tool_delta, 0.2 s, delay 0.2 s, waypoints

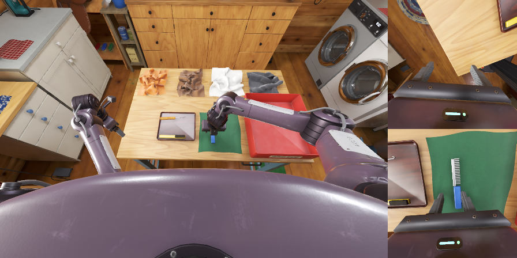R 93 679 333, 0 98 21, 100 0 0, 42. L -394 622 310, 0 100 -1, 84 0 -54, 92. Base. Head 0 63. Camera 736, 0 89 45, 100 0 0

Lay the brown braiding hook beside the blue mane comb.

R505489492500500500501 L500499501500500499500 B500499500 E504499
